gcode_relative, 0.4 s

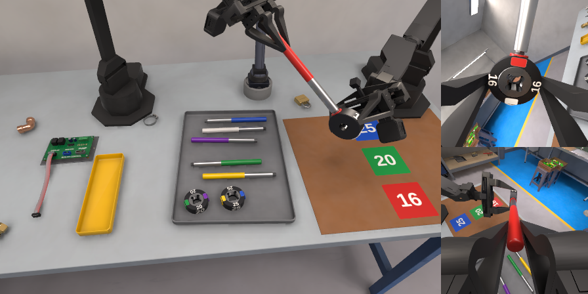R 342 -16 370, 52 58 -63, 81 -57 14, 16. L 443 111 256, 73 -68 4, -43 -51 -74, 59. Camera 839 -132 647, -67 -1 -75, 2 100 -2

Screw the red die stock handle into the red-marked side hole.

T1 G91 G1 X-1.6 Y0.7 Z-0.5 A6.0 B8.0 C-7.2 S5.5
T2 G91 G1 X0.0 Y0.0 Z0.0 A0.0 B0.0 C0.0 S49.2
